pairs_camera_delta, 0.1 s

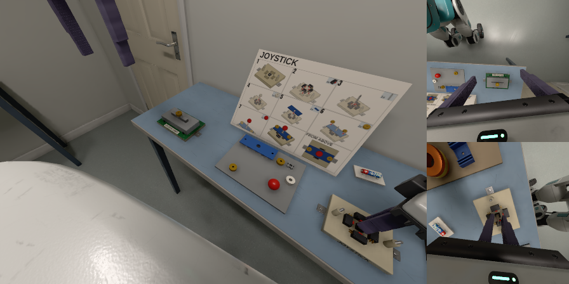R 372 195 349, 0 66 75, -91 31 -27, 21. L -241 -197 327, 0 66 75, -89 -34 30, 128. Base. Camera 446, 0 -66 -75

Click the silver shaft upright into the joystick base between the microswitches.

R: position x=+0 y=-1 z=-1 rotation rx=-0.3 ry=+0.0 rz=+0.0 grip=+6 | L: position x=+0 y=+0 z=+0 | base forward=+0 left=+0 turn_left=+0.0
